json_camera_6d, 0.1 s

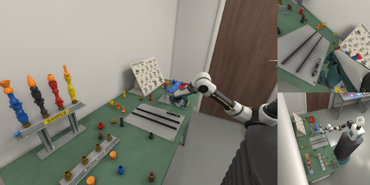R 251 91 792, 1 90 44, -84 -23 48, 15, tips 17 26 106, 17 68 107, 6 43 74, -10 40 66, -21 39 59. Base. Camera 510, -1 -90 -44
{"arm": {"position": [0.251, 0.091, 0.792], "rotation": [-0.535, 0.378, -0.756, -0.845, -0.225, 0.485], "gripper": 0.015, "thumb": [0.017, 0.026, 0.106], "index": [0.017, 0.068, 0.107], "middle": [0.006, 0.043, 0.074], "ring": [-0.010, 0.040, 0.066], "little": [-0.021, 0.039, 0.059]}, "base": [0.000, 0.000, 0.000]}

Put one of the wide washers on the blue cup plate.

{"arm": {"position": [0.251, 0.125, 0.809], "rotation": [-0.535, 0.377, -0.756, -0.845, -0.223, 0.486], "gripper": 0.015, "thumb": [0.017, 0.026, 0.106], "index": [0.017, 0.068, 0.108], "middle": [0.006, 0.043, 0.074], "ring": [-0.010, 0.040, 0.065], "little": [-0.021, 0.039, 0.059]}, "base": [0.000, 0.000, 0.000]}
